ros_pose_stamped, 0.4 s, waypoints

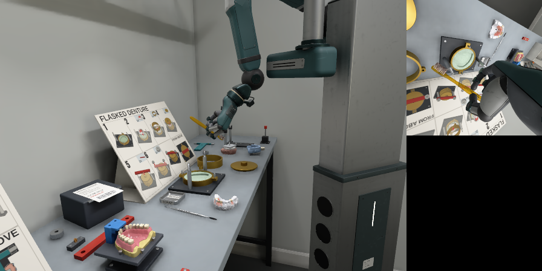R 192 405 181, 71 56 -42, -68 39 -62, 1, tips 15 34 107, 22 56 108, 7 45 62. Base. Camera -672 724 364, 92 -33 -22, -35 -94 -4
pose: {position: {x: 0.1917, y: 0.4053, z: 0.1814}, orientation: {x: -0.551, y: 0.637, z: -0.022, w: 0.538}}
gripper: {position: 0.0014}
thumb: {thumb_x: 0.0152, thumb_y: 0.0340, thumb_z: 0.1066}
index: {index_x: 0.0218, index_y: 0.0562, index_z: 0.1083}
middle: {middle_x: 0.0068, middle_y: 0.0447, middle_z: 0.0624}
base: {forward: 0.0000, left: 0.0000, turn_left: 0.000}

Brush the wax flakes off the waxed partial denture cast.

pose: {position: {x: 0.1917, y: 0.4057, z: 0.1812}, orientation: {x: -0.552, y: 0.637, z: -0.021, w: 0.538}}
gripper: {position: 0.0002}
thumb: {thumb_x: 0.0176, thumb_y: 0.0383, thumb_z: 0.1042}
index: {index_x: 0.0201, index_y: 0.0464, index_z: 0.1015}
middle: {middle_x: 0.0068, middle_y: 0.0448, middle_z: 0.0627}
base: {forward: -0.0313, left: 0.0024, turn_left: -0.154}
